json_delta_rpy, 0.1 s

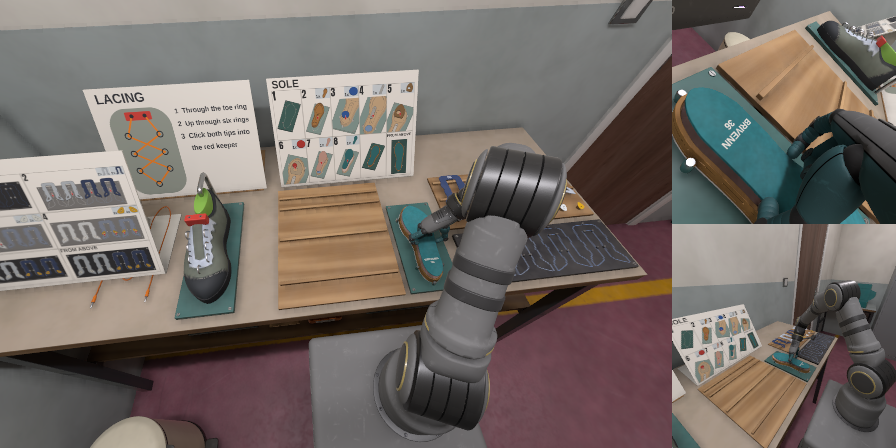R 375 -125 33, -5 0 -100, 0 100 0, 27, tips 13 13 91, 14 66 92, 5 38 53. Base. Camera 13 150 647, 59 -7 -80, -12 -99 0

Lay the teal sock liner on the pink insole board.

{"arm": {"position": {"x": 0.0, "y": -0.3, "z": -3.0}, "grip": 0.15}}
